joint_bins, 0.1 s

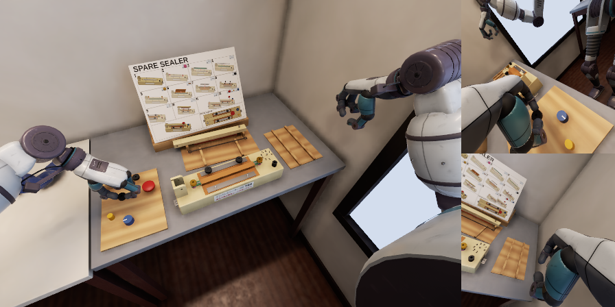R joints 10 43 38 129 46 -100 15, 471 -557 1081, 0 -1 -100, 97 -25 1, 10, tips 24 37 133, 26 80 136, 9 55 92. L joints 78 48 -76 98 105 -69 -69, 603 136 906, -1 0 -100, 33 94 -1, 9, tips 24 -36 133, 26 -76 135, 9 -54 81. Torso joints 524. Base. Head -24 48. Camera 154 -31 1496, 61 -27 -75, -41 -91 0

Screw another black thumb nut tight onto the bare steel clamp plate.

128 128 128 128 128 128 128 22 128 128 128 128 128 128 128 128 128 129 124 128 133 123 131 142 0 128 128 128 128 128 128 128 128 128 128 128 128 128 128 128
